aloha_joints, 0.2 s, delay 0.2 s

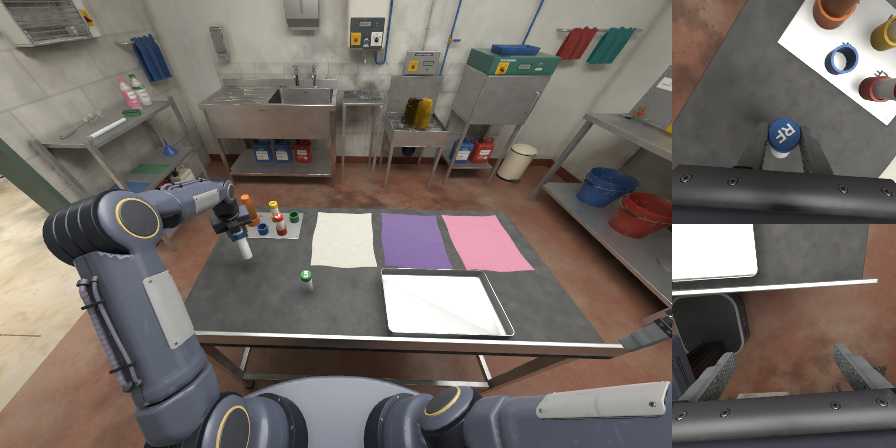R joints 55 -5 -8 87 -10 80 -63, 183 -567 293, 0 0 -100, 0 -100 0, 110. L joints 6 38 -5 76 -24 54 29, 584 339 126, 16 8 -98, 48 -88 1, 34. Torso joints 513. Base. Head 0 45. Camera 54 -1 710, 71 0 -70, 0 -100 0
[0.109, 0.668, -0.085, 1.326, -0.412, 0.949, 0.511, 0.30, 0.965, -0.095, -0.137, 1.519, -0.171, 1.404, -1.101, 1.00, 0.513, 0.000, 0.000, 0.000, 0.001, 0.780]

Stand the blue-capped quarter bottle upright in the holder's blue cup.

[-0.034, 0.709, -0.172, 1.329, -0.629, 0.689, 0.742, 0.25, 0.965, -0.094, -0.137, 1.519, -0.170, 1.405, -1.101, 1.00, 0.513, 0.000, 0.000, 0.000, -0.002, 0.780]
